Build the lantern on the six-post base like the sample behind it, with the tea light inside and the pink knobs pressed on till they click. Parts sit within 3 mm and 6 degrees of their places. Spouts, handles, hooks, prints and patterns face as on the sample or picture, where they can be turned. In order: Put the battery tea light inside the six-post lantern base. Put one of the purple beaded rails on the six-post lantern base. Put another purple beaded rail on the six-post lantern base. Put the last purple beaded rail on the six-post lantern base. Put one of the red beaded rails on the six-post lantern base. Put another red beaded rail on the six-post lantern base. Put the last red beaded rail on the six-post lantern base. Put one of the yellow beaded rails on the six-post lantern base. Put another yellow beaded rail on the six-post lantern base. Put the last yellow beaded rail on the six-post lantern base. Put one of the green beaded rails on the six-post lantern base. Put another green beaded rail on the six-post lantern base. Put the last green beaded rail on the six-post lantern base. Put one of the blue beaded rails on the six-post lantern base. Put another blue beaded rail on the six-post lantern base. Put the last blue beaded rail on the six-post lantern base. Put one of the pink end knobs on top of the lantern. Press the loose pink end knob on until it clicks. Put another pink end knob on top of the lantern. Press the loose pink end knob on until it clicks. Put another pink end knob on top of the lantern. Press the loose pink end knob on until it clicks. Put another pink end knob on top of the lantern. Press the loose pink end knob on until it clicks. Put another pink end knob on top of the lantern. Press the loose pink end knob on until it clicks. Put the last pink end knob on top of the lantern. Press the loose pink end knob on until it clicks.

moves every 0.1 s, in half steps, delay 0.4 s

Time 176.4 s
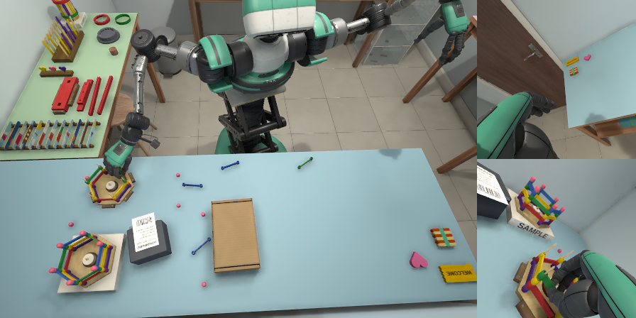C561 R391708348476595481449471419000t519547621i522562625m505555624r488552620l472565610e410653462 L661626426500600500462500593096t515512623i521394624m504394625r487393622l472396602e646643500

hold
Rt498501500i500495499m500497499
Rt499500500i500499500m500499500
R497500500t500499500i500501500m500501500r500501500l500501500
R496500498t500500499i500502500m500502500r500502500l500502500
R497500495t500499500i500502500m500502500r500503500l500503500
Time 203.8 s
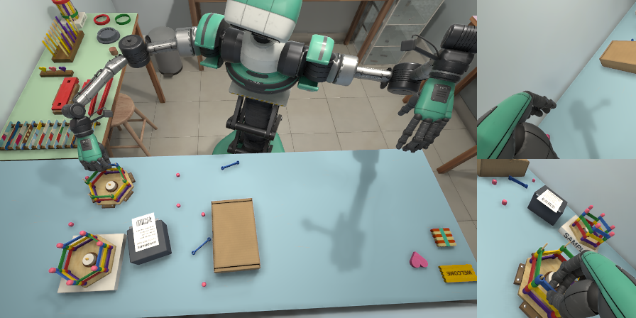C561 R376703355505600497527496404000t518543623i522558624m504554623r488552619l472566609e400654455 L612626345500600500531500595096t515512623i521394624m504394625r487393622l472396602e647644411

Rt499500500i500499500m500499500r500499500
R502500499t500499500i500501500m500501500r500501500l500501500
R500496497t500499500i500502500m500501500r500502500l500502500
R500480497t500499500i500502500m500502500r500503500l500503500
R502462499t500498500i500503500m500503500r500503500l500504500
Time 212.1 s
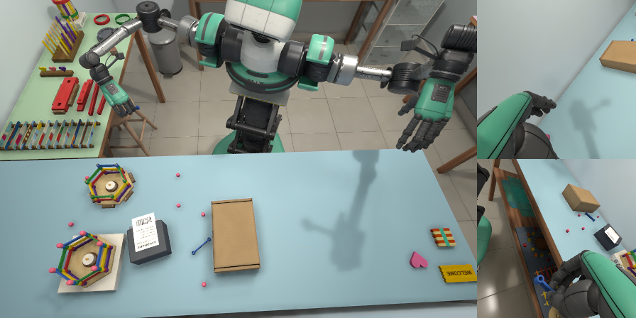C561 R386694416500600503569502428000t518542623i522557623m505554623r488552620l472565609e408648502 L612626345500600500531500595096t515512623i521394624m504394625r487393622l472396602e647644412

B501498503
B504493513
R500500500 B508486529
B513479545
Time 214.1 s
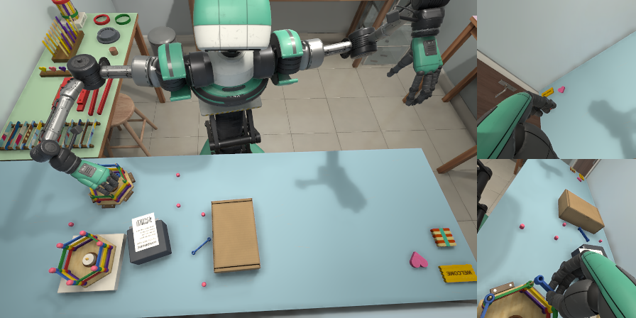C561 R389695334498600503596503471000t518542623i522557623m505554623r488552620l472565609e368648418 L623626383501600500479500598096t515512623i521394624m504394625r487393622l472396602e621644459

R502502499
R505504497498498501500
R505506497
R503506498
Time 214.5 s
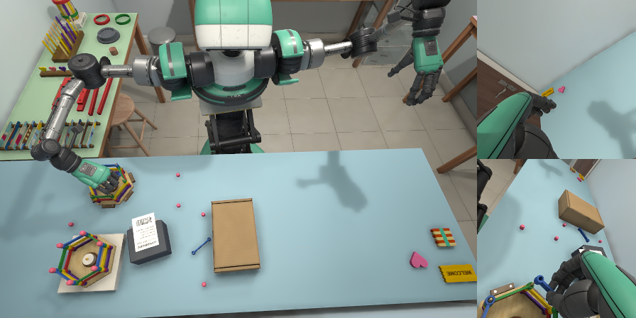C561 R389695334498600503596503471000t518542623i522557623m505554623r488552620l472565609e368648419 L623626383500600500480500598096t515512623i521394624m504394625r487393622l472396602e621644458

R502508499500498500500
R500510500
R500512500
R500514500
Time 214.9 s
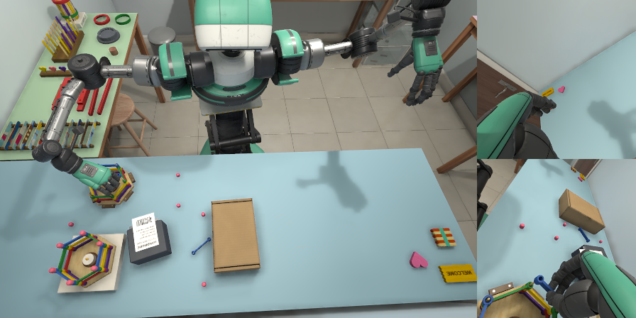C561 R390696333497600502596504472000t518542623i522557623m505554623r488552620l472565609e368648418 L623626383500600500480500598096t515512623i521394624m504394625r487393622l472396602e621644458

R500522500
R500530500
R500526500
R500514500
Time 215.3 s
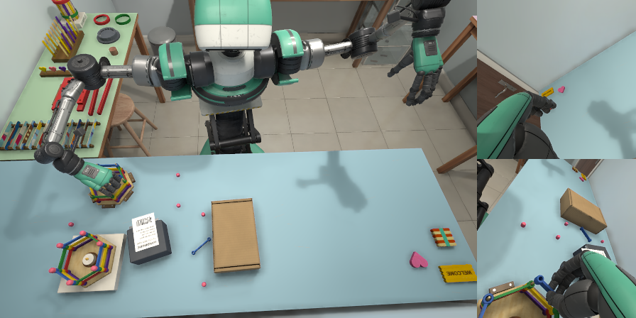C561 R390698333497600502596504473000t518542623i522557623m505554623r488552620l472565609e368648418 L623626383500600500480500598096t515512623i521394624m504394625r487393622l472396602e621644458

hold
hold
R500500500
hold
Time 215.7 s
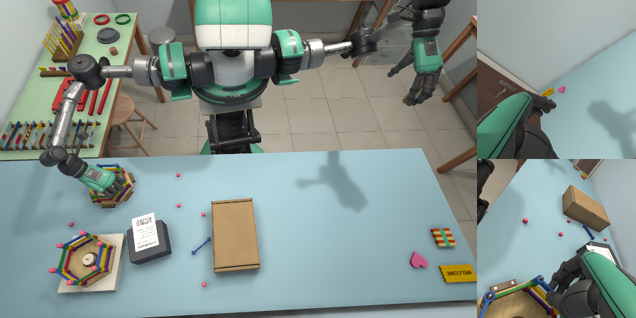C561 R390703333497600502596503473000t518542623i522557623m505554623r488552620l472565609e368648417 L623626383500600500480500598096t515512623i521394624m504394625r487393622l472396602e621644458

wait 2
Rt500514494i499493497m500497499
Rt500505498i500497499m500499499
R502500499t500499500i500501500m500501500l500501500
R503496500t500499500i500501500r500502500l500502500
R503480500t500498500i500502500m500502500r500503500l500503500
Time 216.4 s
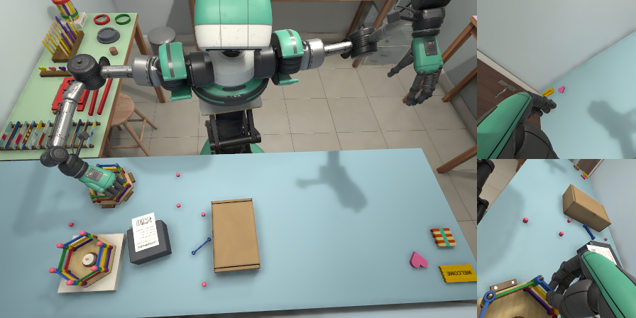C561 R390704333497600502596504473000t518542623i522557623m505554623r488552620l472565609e368648418 L623626383500600500480500598096t515512623i521394624m504394625r487393622l472396602e621644458

R503462498t500498500i500502500m500502500r500504500l500503500
R513454491500502500500t500497500i500503500m500503500r500504500l500503500
R530458481500506500500t500496500r500504500l500501500
R559470462500510500500t498494500i500503501m499504501r500506501l500499500
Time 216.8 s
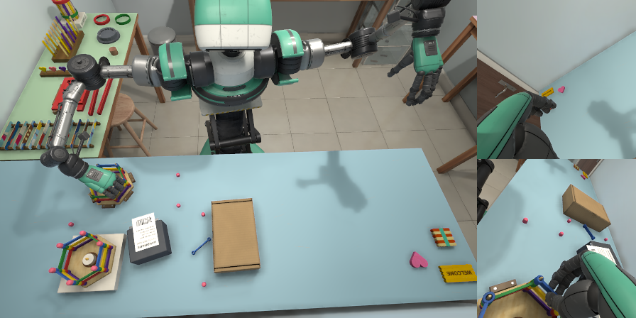C561 R390703333497600502596504473002t518540624i522558623m505555623r488553620l472567609e368648417 L623626383500600500480500598096t515512623i521394624m504394625r487393622l472396602e621644458

R585482447500512500500t498494500m499504501l500497500
R599494439499514498500i499500501r500504501l500496500
R602500436499516498500t498497501i499500501m499502501
R602506436499516498500
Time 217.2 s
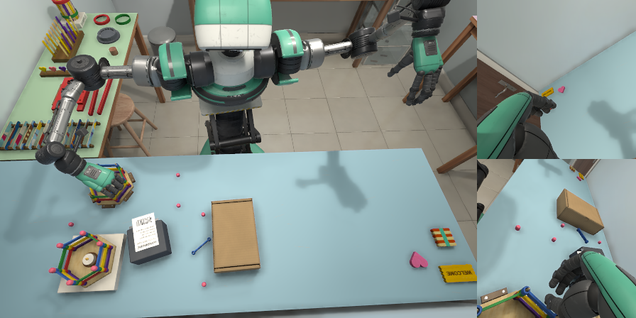C561 R394695331497600502595504470008t518537624i522561623m505558623r488558620l472569609e368647416 L623626383500600500480500598096t515512623i521394624m504394625r487393622l472396602e621643458

R602510436497516500500m500501501
R602514436497516500500
R602516436497516500500
R602520436496516498500
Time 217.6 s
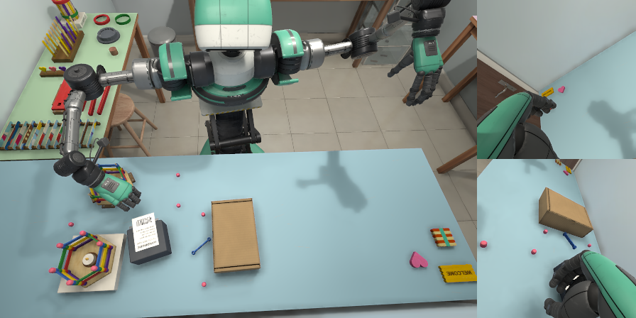C561 R414694318498600503592503461016t516531624i521563625m504562625r488563621l472565609e370648405 L623626383500600500480500598096t515512623i521394624m504394625r487393622l472396602e621644458

R601524438496516498500e541504424
R598528437497516500500
R598530437497516500500
R596540438497516500500
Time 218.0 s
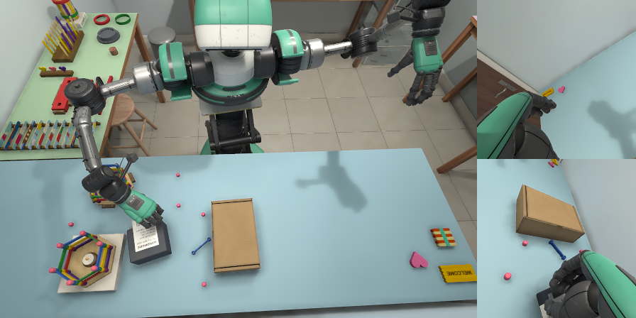C561 R434696305499600502587502451017t515530625i521563625m504563625r488563621l472565609e374649390 L623626383500600500480500598096t515512623i521394624m504394625r487393622l472396602e621644458

R591546442497514500500
R575552451497512500500
R559552462497510500500e547512459
R534544478
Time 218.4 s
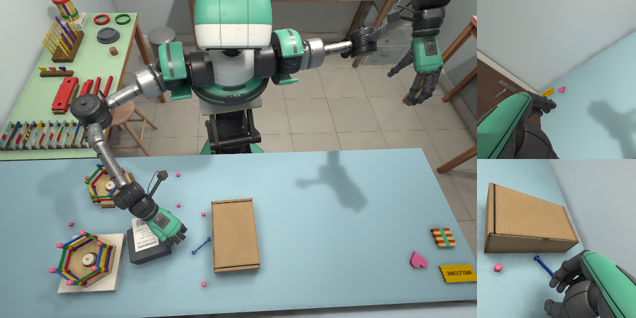C561 R455702293500600502582501442017t515530625i521563625m504563626r488563621l472565609e384651374 L623626383500600500480500598096t515512623i521394624m504394625r487393622l472396602e621643459

R515532490
R502516496497502500500
hold
R498502501
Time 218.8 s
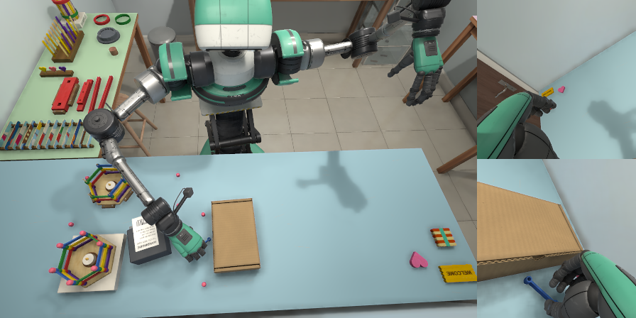C561 R469712284500600501577501436017t515530625i521563625m504563626r488563621l472565609e396654363 L623626383500600500480500598096t515512623i521394624m504394625r487393622l472396602e621643458

hold
hold
hold
R500508500t500503500i500498501m500497500r500499501l501498500
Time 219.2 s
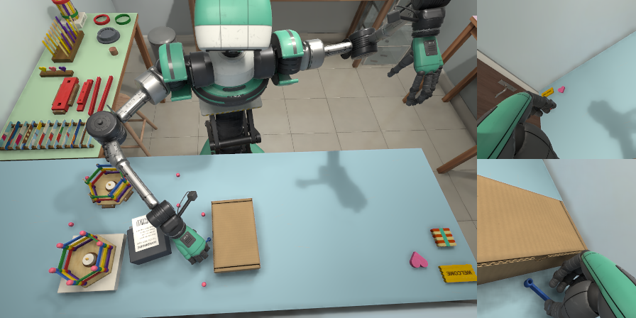C561 R470715283500600500576500435017t515530625i521563625m504563626r488563621l472565609e397655361 L623626383500600500480500598096t515512623i521394624m504394625r487393622l472396602e621644458

R500516500t500505499i500499500m500499500r500498501
R500522500t501512497i500495499m500497499
R500522500t500501500i500499500m500499500
R501518502
R501512502
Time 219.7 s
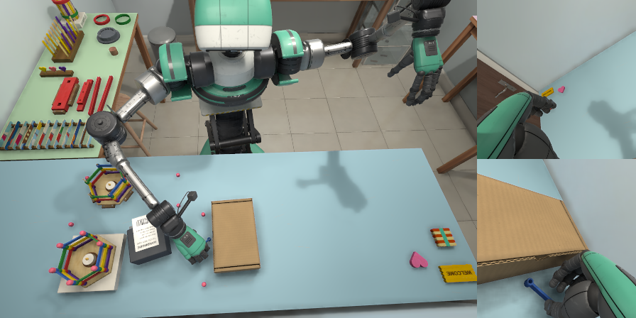C561 R470716283500600500576500435016t515531625i521563625m504562626r488563621l472565609e397656361 L623626383500600500480500598096t515512623i521394624m504394625r487393622l472396602e621644458

R500504500
hold
Rt500499500
hold
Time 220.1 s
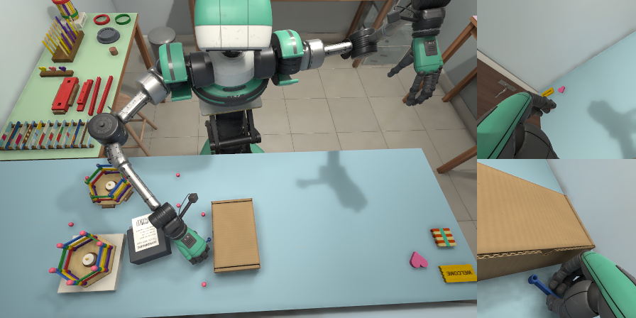C561 R470720283500600500576500435009t515536624i521560626m504560625r488561622l473563609e398657361 L623626383500600500480500598096t515512623i521394624m504394625r487393622l472396602e621644458

hold
Rt502515496i500491497m500492497r500493499
hold
Rt502513497i500491497m500492497r500493498
Rt502514496i500491496m500493497r500494498
Rt502515495m500493497r500492497
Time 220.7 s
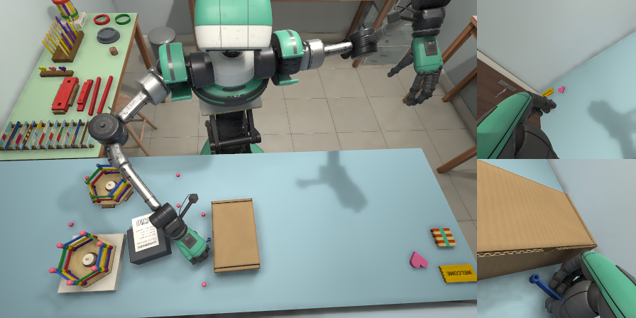C561 R470721283500600500576500435012t515534624i521561626m504560625r488561622l473563609e398657361 L623626383500600500480500598096t515512623i521394624m504394625r487393622l472396602e621644458

Rm501492496r501492496
Rm501492496
Rt500515494m501492495r501497497
Ri499492497r500501500
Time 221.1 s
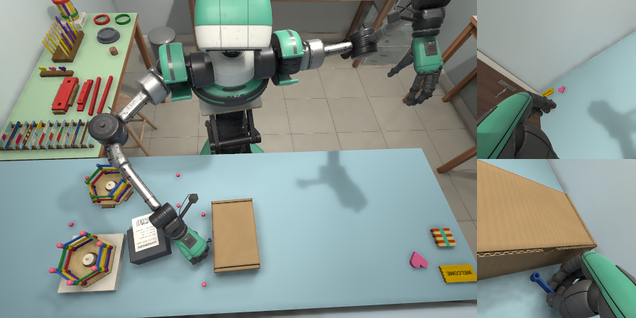C561 R470721283500600500576500435000t517541624i522556624m504553623r488553620l473563609e398657361 L623626383500600500480500598096t515512623i521394624m504394625r487393622l472396602e621644458

hold
hold
Rm499499500r499504503
Rm499499499r500503502
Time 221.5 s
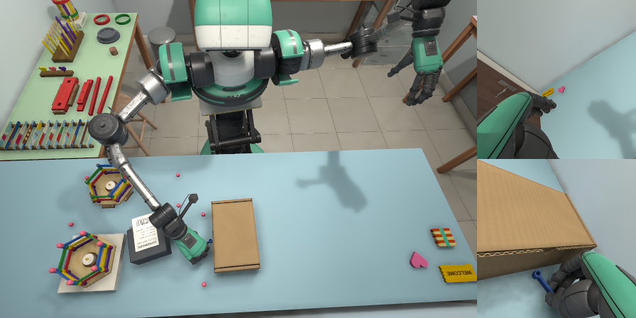C561 R470721283500600500576500435000t518540624i522556624m505550622r488548618l473563609e398657361 L623626383500600500480500598096t515512623i521394624m504394625r487393622l472396602e621644458

R501500502m499498499
Rm500496497
Rm501493496r500499499
Rm501492495
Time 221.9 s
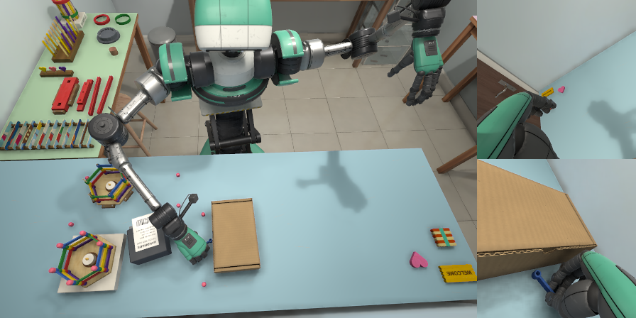C561 R470721283500600500576500435000t518541624i522556624m504552623r488552620l473563609e398657361 L623626383500600500480500598096t515512623i521394624m504394625r487393622l472396602e621644458

hold
hold
R500480500
R498458501
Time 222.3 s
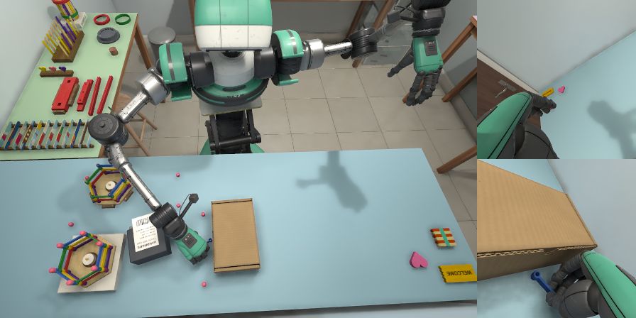C561 R470721283500600500576500435000t518541624i522556624m504552622r488553620l473563609e398657361 L623626383500600500480500598096t515512623i521394624m504394625r487393622l472396602e621644458

R489428505500504500500
R474414511501510502500
R448414523501522502500e455462537
R426428534503532500500e441466555
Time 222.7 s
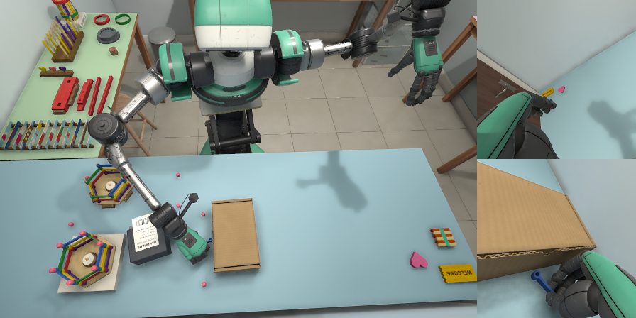C561 R470719283500600500576500435000t518541624i522556624m504551622r488552620l473563609e398657361 L623626383500600500480500598096t515512623i521394624m504394625r487393622l472396602e621644458

R412446541502538499500e438476564
R407460542503540500500
R407468542501540502500
R405474543501540502500
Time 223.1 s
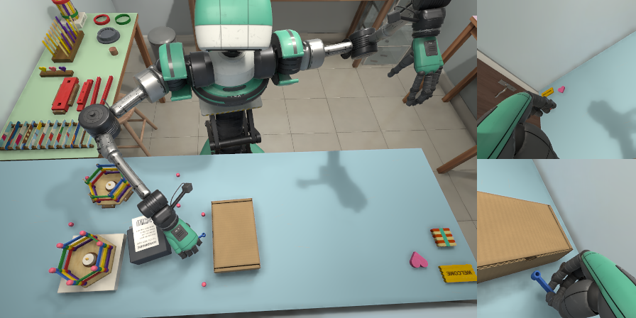C561 R463703286499600500569500428000t518541624i522556624m504551622r488552620l473563609e393652365 L623626383500600500480500598096t515512623i521394624m504394625r487393622l472396602e621644458

R405480543501540502500
R404482542503540500500
R407486542503540500500
R407488542503540500500
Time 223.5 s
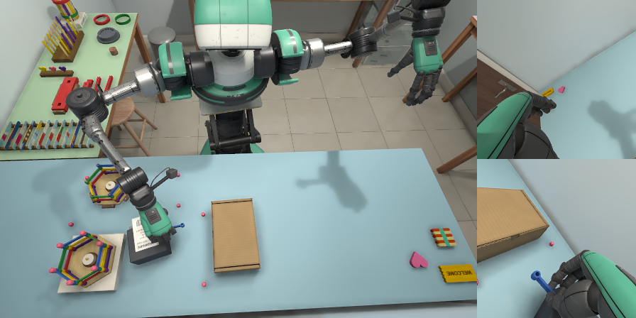C561 R445695295500600501547501412000t518541624i522556624m504551622r488552620l473563609e380648379 L623626383500600500480500598096t515512623i521394624m504394625r487393622l472396602e621643459

R407490542501540502500
R405492543501540502500
R405494543503540500500e486506567
R405496543503540500500e491510566
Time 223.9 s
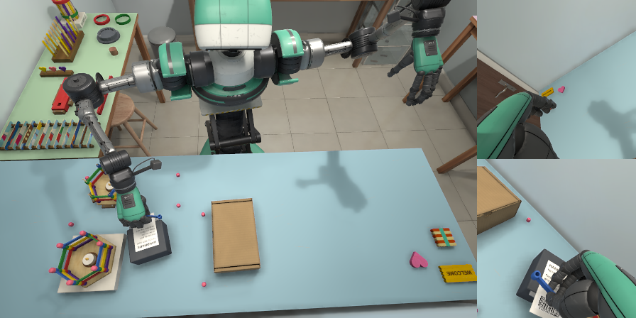C561 R426692304500600501521501402000t518541624i522556624m504551622r488552620l473563609e373648395 L623626383500600500480500598096t515512623i521394624m504394625r487393622l472396602e621643459

R407498542503540500500e494512561
R407500542503542500500
R407502542501540502500
R405504543501540502500
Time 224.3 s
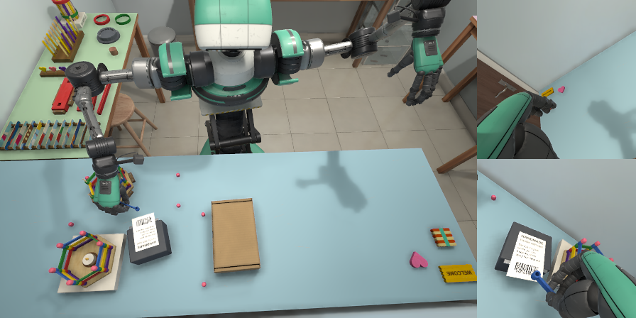C561 R407690312501600502493502400000t518541624i522556624m504551622r488552620l473563609e369648409 L623626383500600500480500598096t515512623i521394624m504394625r487393622l472396602e621643459

R405506543500540500500
R407508542502540499500
R412512539503538500500
R421514534501534502500e505504531
